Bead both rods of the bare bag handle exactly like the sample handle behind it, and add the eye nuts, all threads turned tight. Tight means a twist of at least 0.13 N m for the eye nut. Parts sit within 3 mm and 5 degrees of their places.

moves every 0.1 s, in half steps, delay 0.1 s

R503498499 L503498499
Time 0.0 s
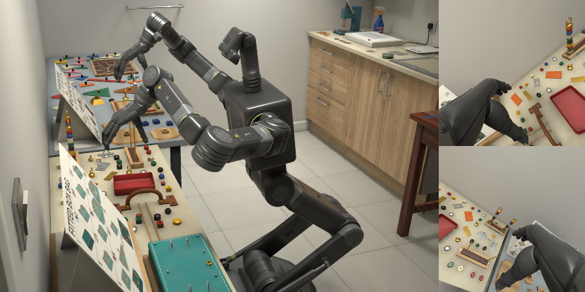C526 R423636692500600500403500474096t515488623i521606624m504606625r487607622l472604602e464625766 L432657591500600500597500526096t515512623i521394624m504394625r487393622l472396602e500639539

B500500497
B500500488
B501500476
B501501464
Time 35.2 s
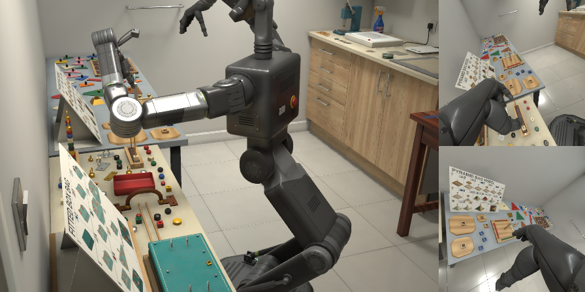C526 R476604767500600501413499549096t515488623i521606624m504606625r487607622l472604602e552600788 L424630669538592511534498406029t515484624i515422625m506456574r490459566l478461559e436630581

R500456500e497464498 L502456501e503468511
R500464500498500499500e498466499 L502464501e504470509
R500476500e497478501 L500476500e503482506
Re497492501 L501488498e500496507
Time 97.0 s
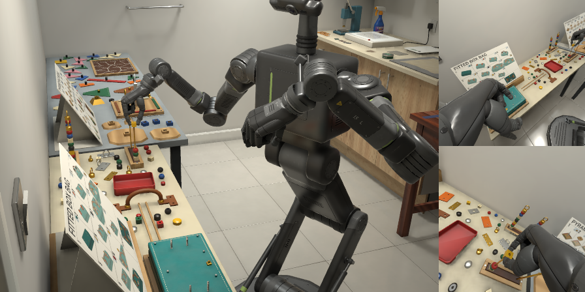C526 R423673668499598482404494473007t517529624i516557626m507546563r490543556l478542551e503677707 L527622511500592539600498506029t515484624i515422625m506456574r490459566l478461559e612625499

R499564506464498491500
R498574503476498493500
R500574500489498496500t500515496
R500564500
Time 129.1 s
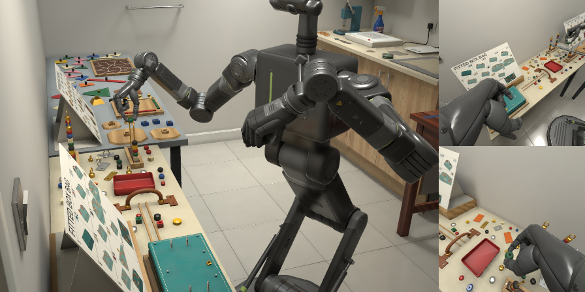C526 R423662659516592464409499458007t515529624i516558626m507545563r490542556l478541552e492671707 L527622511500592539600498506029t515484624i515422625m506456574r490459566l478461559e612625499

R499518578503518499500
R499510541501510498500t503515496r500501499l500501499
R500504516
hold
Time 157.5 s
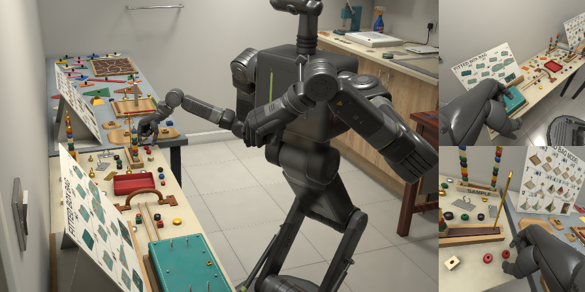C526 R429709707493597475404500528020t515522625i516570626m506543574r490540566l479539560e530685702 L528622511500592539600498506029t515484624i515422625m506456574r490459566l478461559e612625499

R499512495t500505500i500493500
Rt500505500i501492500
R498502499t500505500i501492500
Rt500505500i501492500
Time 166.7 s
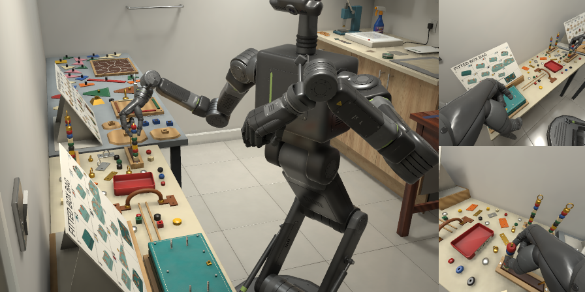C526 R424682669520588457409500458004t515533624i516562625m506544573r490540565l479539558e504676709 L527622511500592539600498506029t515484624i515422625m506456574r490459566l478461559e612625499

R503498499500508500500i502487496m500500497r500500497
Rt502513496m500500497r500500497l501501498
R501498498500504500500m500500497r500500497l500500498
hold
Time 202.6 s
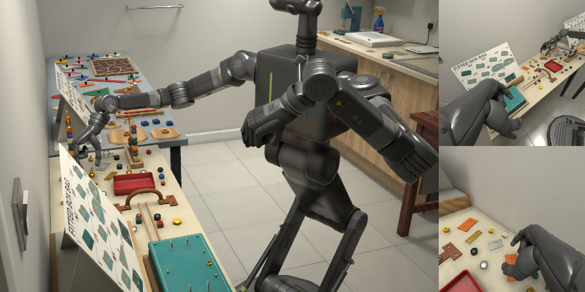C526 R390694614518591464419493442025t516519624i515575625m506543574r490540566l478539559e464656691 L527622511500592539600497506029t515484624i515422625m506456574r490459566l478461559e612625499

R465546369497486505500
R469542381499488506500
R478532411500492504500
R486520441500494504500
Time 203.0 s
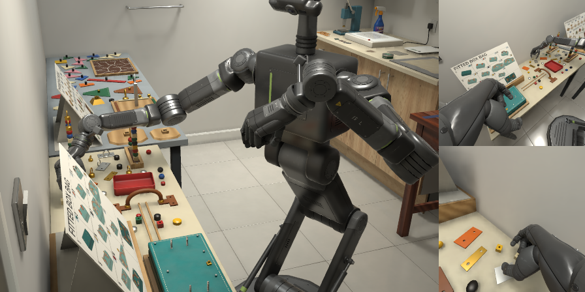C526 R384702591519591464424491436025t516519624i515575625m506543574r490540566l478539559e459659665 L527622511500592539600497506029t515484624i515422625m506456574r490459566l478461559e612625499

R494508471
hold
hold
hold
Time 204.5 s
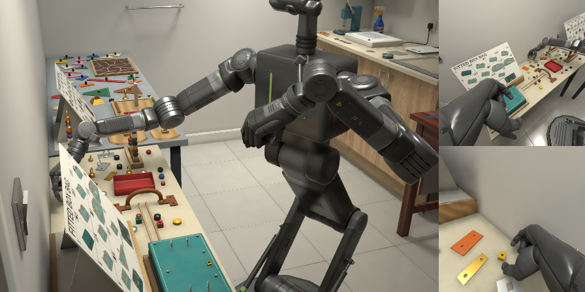C526 R383705587518592464425490435023t515520624i515574625m506543574r490540566l478539559e459658659 L527622511500592539600498506029t515484624i515422625m506456574r490459566l478461559e612625499

R510526487t500503500i500496500
R509524489t500503500i500496500
R507518492t500503500i500496500
R505508496t500503500i500496500
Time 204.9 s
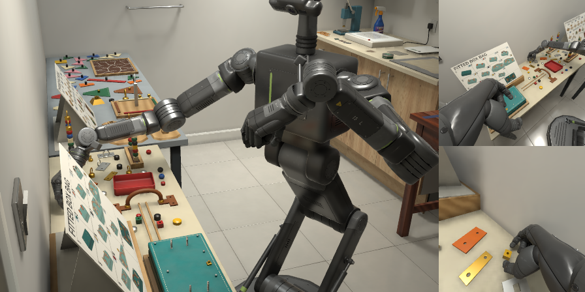C526 R384710585519592465426490433018t515524624i515570625m506543574r490540566l478539559e459659657 L527622511500592539600498506029t515484624i515422625m506456574r490459566l478461559e612625499

R504502498t500503500i500496500
R503500499t500503500i500495500
R502500501t500503500i500495500
Rt500503500i500495500
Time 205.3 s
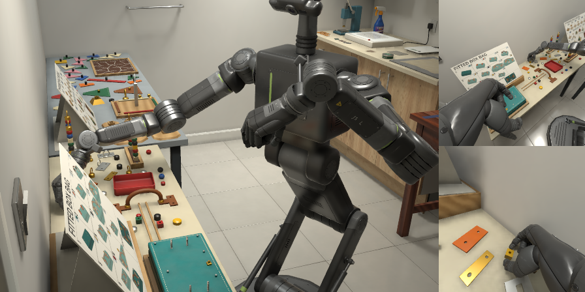C526 R385711585519592465426490434012t515527624i515565625m506543574r490540566l478539559e459660656 L527622511500592539600498506029t515484624i515422625m506456574r490459566l478461559e612625499

R502498501t500504500i500495500
R503496499t500504500i501495500
R502492501t500501500
R497476512t500504499i501495498m500500499
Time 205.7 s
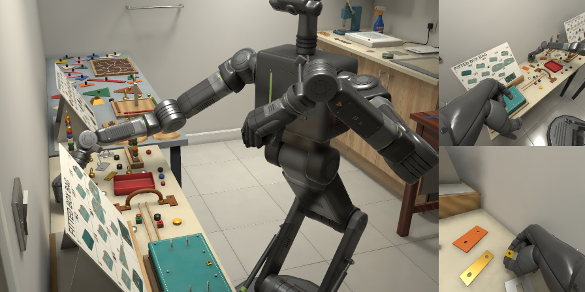C526 R385711584519592465426490434007t515530624i516560626m506543574r490540566l478539559e459660656 L527622511500592539600498506029t515484624i515422625m506456574r490459566l478461559e612625499

R492460526t501509497i501491496m500500497r500500497l501500498
R497450545t500507498i500495498
R507452560m500500497r500500497l501500497
R518454577500502500500t501506499m500500497r500500497
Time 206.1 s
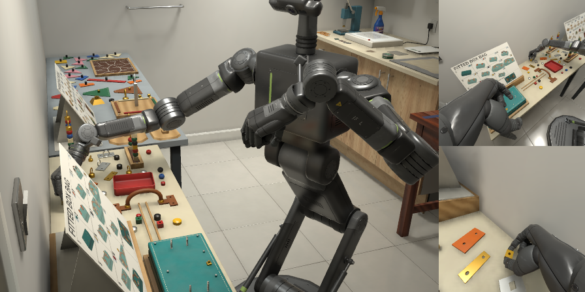C526 R384704590519592465426490434006t515530624i516559625m506543572r490540563l479539557e459659665 L527622511500592539600498506029t515484624i515422625m506456574r490459566l478461559e612625499

R523452592498506499500t501507498i501494498m500500497l500500498
R531450610498510499500t501508498i501492498m500500497r500500497l500500498
R535444624498514499500t501510497i501491497m500500497l500501498
R538440630500514500500t501511497i502489496m500500497r500501497l500501498
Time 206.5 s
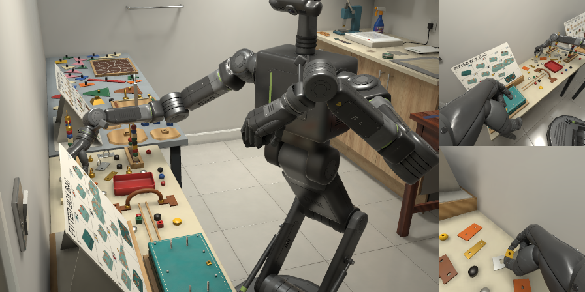C526 R388695609517592463423489438006t515530624i516559625m506544568r490540560l479540555e464658689 L527622511500592539600498506029t515484624i515422625m506456574r490459566l478461559e612625499

R538438630501514498500t501512497i502488496m500500497l500501498
R538442623501512498500t502513496m500500497r500501498l500501498
R535446612498512499500i502488496m500500497r500501498l500501498
R534448610498512499500m500501498
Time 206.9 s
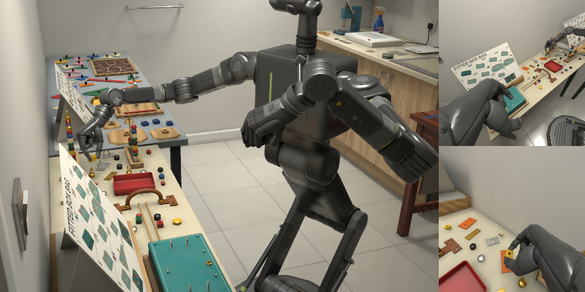C526 R395684634513592462417489445005t515531624i516559625m506544565r490541557l478541552e474648712 L527622511500592539600498506029t515484624i515422625m506456574r490459566l478461559e612625499

R534448614501512498500r500501499
R535446619501512498500
R536444629500514500500
R536446634500516500500
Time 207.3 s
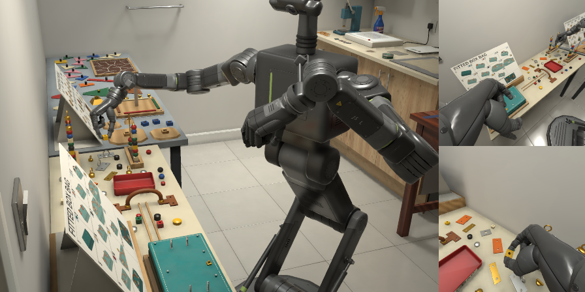C526 R402674656510591461413489452006t516531624i516559625m506545563r490542556l478542551e487649722 L527622511500592539600498506029t515484624i515422625m506456574r490459566l478461559e612626499

R538450638501516498500
R538458638501514498500
R538472635501514498500
R534488621501512498500
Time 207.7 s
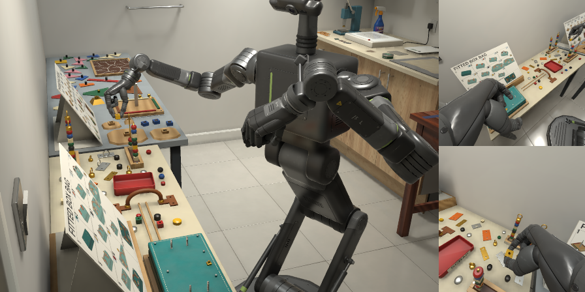C526 R409664682506592460408489461006t516531624i516559625m506545563r490542556l478542551e499654726 L527622511500592539600498506029t515484624i515422625m506456574r490459566l478461559e612625499

R526504591501510498500
R517510558
R507508527r499501499
R502502508t501508498i501492497m500500499
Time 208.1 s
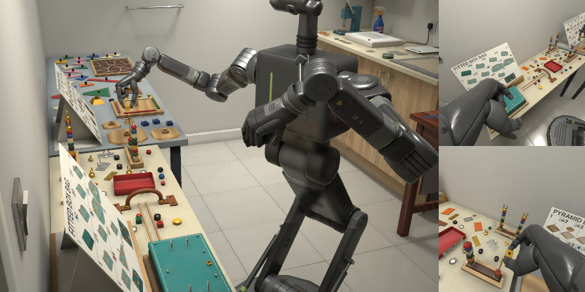C526 R414664699504592460406489466006t516531624i516559625m506545563r490542556l478542551e504655727 L528622512500592539600498506029t515484624i515422625m506456574r490459566l478461559e612625499

Rt500504499i500495498r500501500
Rm500500501r500500501l500500501
Rt501505499i501495499
Rm500500502r500500501
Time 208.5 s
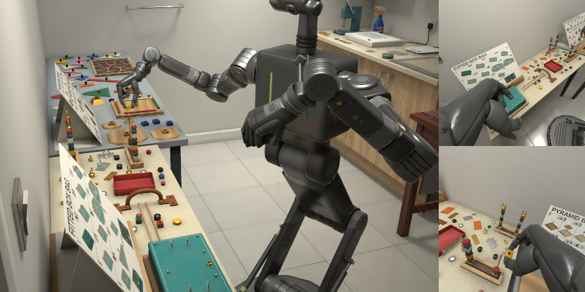C526 R414665699504592460406490466007t516530624i516559625m506545563r490543556l478542551e504655727 L527622512500592539600498506029t515484624i515422625m506456574r490459566l478461559e612625499

R499498497
R499498495
hold
hold
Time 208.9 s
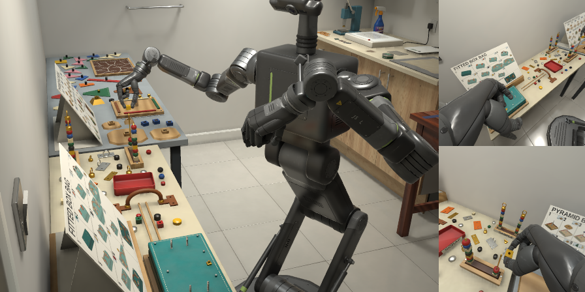C526 R413665699504592460406490466007t516530624i516559625m506545564r490543557l478542552e504655727 L527622512500592539600498506029t515484624i515422625m506456574r490459566l478461559e612625499

hold
R502498492
R504500486e505496503
R505504480503502499500
R505504480
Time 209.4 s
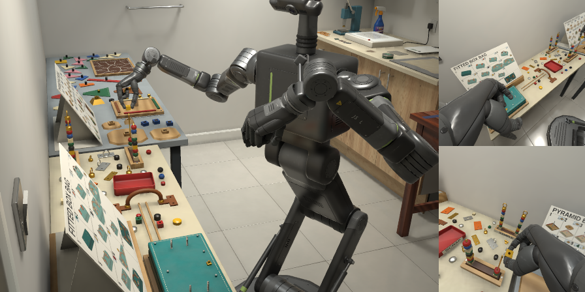C526 R414665698504592460406490466007t516530624i516559625m506545564r490543557l478542552e504655727 L527622512500592539600498506029t515484624i515422625m506456574r490459566l478461559e612625499

R503506483
R503504488
R501508494
R502512497
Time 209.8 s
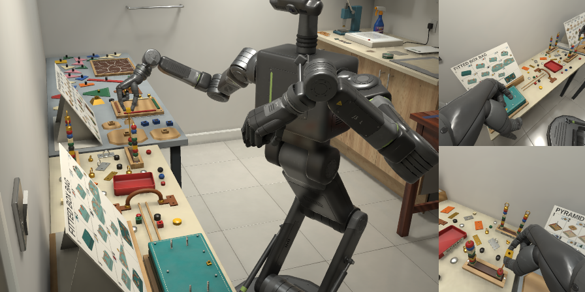C526 R414667695504592461406490467007t516530624i516559625m506545564r490543557l478542552e505656727 L527622511500592539600498506029t515484624i515422625m506456574r490459566l478461559e612625499

R501514498
R499516497
R499522497
R501534498
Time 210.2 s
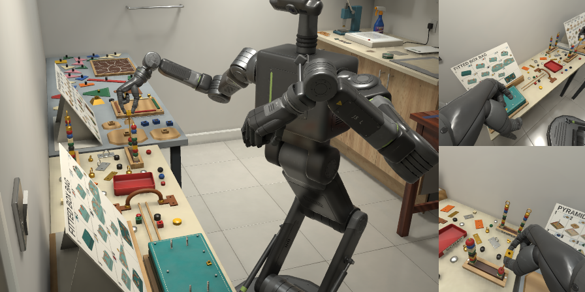C526 R414670695504592461406490467007t516530624i516559625m506545564r490543557l478542552e506657726 L528622512500592539600498506029t515484624i515422625m506456574r490459566l478461559e612625499

R501552498
R501566498
R499576497
R501576498
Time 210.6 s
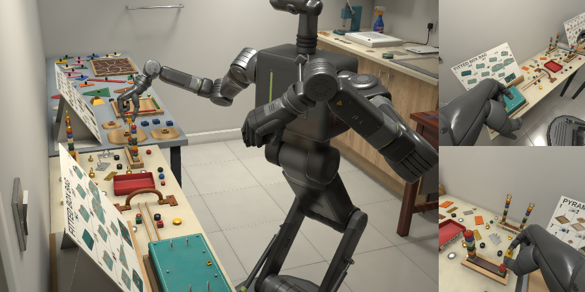C526 R414681695504592461406491467007t516530624i516559625m506545564r490543557l478542552e509662724 L528622512500592539600498506029t515484624i515422625m506456574r490459566l478461559e612625499

R501562498
R501544498
R499524497
hold
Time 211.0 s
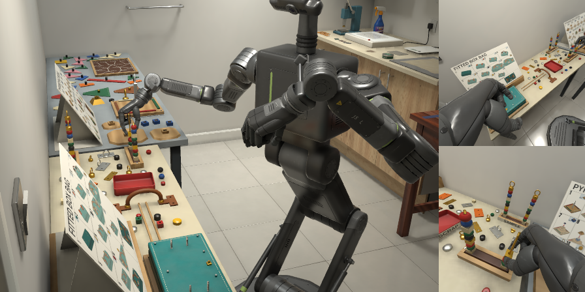C526 R414692695504592461406491467007t516530624i516559625m506545564r490543557l478542552e510665722 L527622512500592539600498506029t515484624i515422625m506456574r490459566l478461559e612625499

hold
hold
Rt500503499i500497499
R501498498t500501500i500499500
Rt500499500i500501500
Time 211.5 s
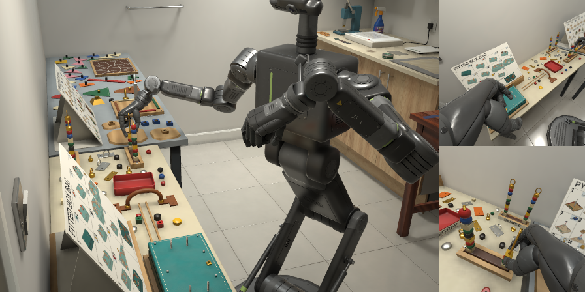C526 R414693695504592461406490467007t516530624i516560625m506545564r490543557l478542552e510665722 L528622512500592539600498506029t515484624i515422625m506456574r490459566l478461559e612625499

Rt500498500i500502500
Rt500498500i500502500
Rt500497500i499503500
Rt500495500i500508500m500500502r500500502l500500501
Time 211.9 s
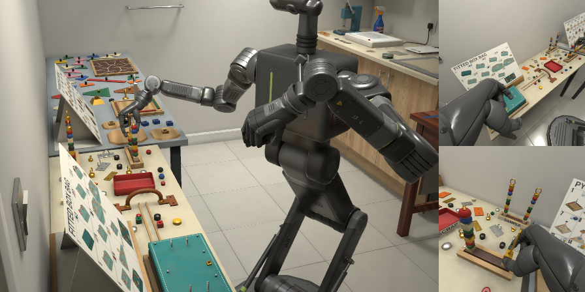C526 R414693695504592461406490467010t516528624i516562626m506545565r490543557l478542552e510665722 L528622512500592539600498506029t515484624i515422625m506456574r490459566l478461559e612625499

Rt500497500i500507500m500501504l501497503
Ri500505500m500499506r500497504l500499503
Rm500500504r500499504l501497504
R499500497t499500500
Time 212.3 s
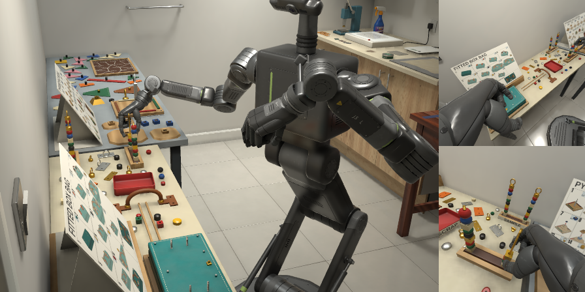C526 R414693695504592461406490467017t516524624i516569626m506544570r490541560l478540555e510665722 L527622512500592539600498506029t515484624i515422625m506456574r490459566l478461559e612625499

Rm500500502r500500502l501499503
R501500498r500500502
R501500498m500500502r500500502
Rm500500502r500500502l500500501
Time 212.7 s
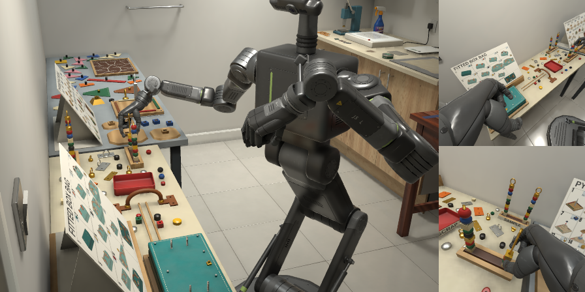C526 R414694694504592461406490467017t515524624i516569626m507544572r490541564l479538558e510665722 L527622512500592539600498506029t515484624i515422625m506456574r490459566l478461559e612625499

hold
Rl500501501
Rm500499501r500499501
hold
R501496498t500497500i499503500
R501478498t500492500i499508500
R501454498
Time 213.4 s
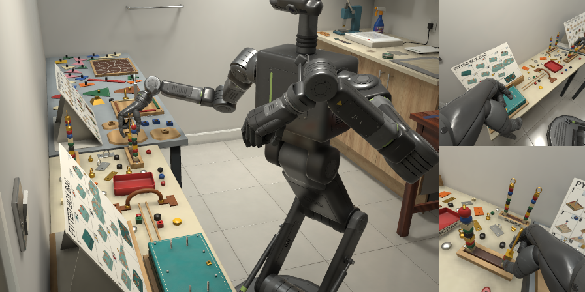C526 R414694694504592461406490467019t515523624i515571626m507543574r490540566l478539559e510665722 L527622512500592539600498506029t515484624i515422625m506456574r490459566l478461559e612625499

R499420497
R501396498e482460527
R505380496
R519384490501498498500
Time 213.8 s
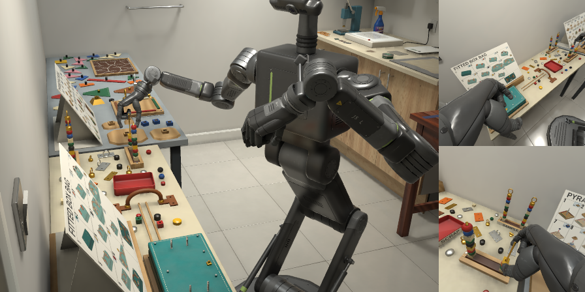C526 R414678695504592461406490467029t515516624i515577626m507543574r490540566l478539559e508659726 L527622512500592539600498506029t515484624i515422625m506456574r490459566l478461559e612626499

R557412473
R595450455500496496500
R615494441501496494500
R611524435501494494500
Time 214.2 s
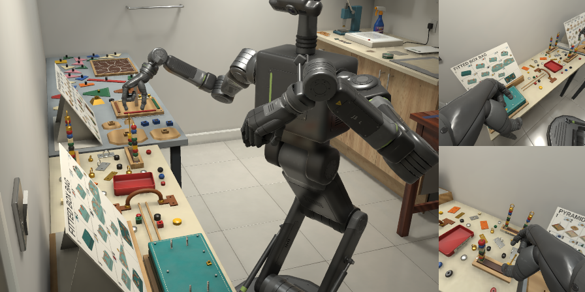C526 R427663689506592462406492466029t515516624i515577626m507543574r490540566l478539559e515659728 L527622512500592539600498506029t515484624i515422625m506456574r490459566l478461559e612626499

R591560430501494494500
R566588425500496493500
R540610422500496493500
R522616425500496496500
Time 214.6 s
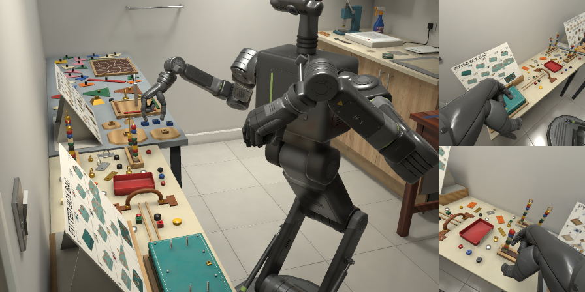C526 R444676676511592463407496463029t515516624i515577626m507543574r490540566l478539559e528667723 L528622511500592539600498506029t515484624i515422625m506456574r490459566l478461559e612626499

R511616433500494496500
R507608439500496496500
R505586452500496496500
R502560464
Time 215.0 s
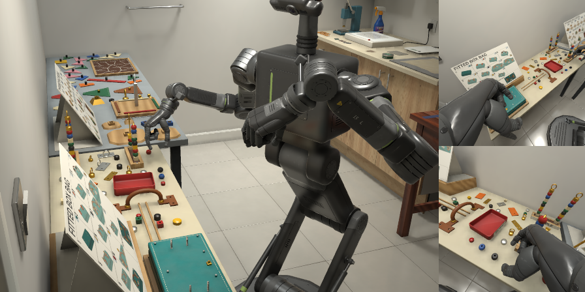C526 R446696664515592464408499460029t515516624i515577626m507543574r490540566l478539559e531672718 L528622511500592539600498506029t515484624i515422625m506456574r490459566l478461559e612626499

R501530482
hold
hold
hold
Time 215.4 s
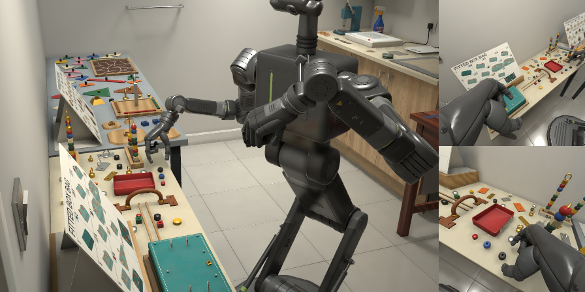C526 R447704660516592464409500460029t515516624i515577626m507543574r490540566l478539559e532675715 L528622511500592539600498506029t515484624i515422625m506456574r490459566l478461559e612626499

hold
hold
R497500501
hold
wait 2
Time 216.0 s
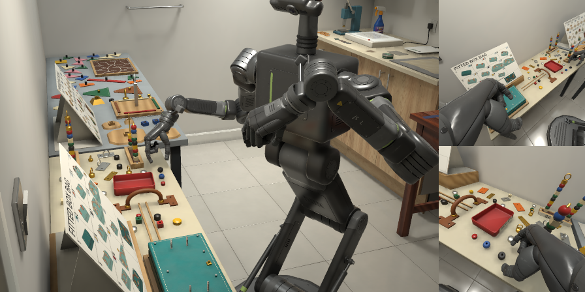C526 R447704660516592464409500460029t515516624i515577626m507543574r490540566l478539559e532675716 L528622511500592539600498506029t515484624i515422625m506456574r490459566l478461559e612626499

R501508494t500505500i500494500
R504518489
R506528485t500505500i500494500
R505530487t500504500i500493500
R505526487t500504500i500493500
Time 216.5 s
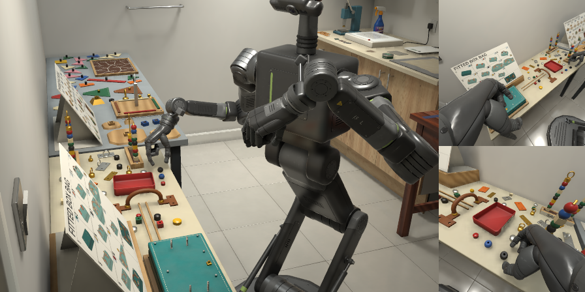C526 R447708658516592464409500459021t515521624i515571626m507543574r490540566l478539559e533676714 L528622511500592539600498506029t515484624i515422625m506456574r490459566l478461559e612626499

R503520490t500504500i500493500
R501512494t500504500i501493500
Rt500504500i501493500
R499502497t500504500i501493500
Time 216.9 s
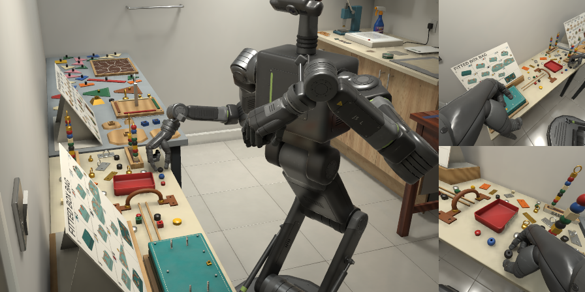C526 R448711656516592464409500460012t515526624i515562626m507543574r490540566l478539559e534677713 L528622511500592539600498506029t515484624i515422625m506456574r490459566l478461559e612626499

Rt500504500i501493500
Rt500503499i500495498
R500498500t500508498i501491496m500500498r500500498l500500499
Rt501514496i502487494m500500497r500500497l501500497
